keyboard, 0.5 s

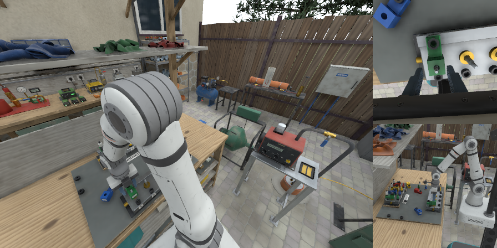R -273 598 307, 1 100 -1, 72 0 69, 44. Base. Camera 728, 0 58 81, 100 0 0

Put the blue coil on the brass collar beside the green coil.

> a88 f7 w3 i1 e29 z8
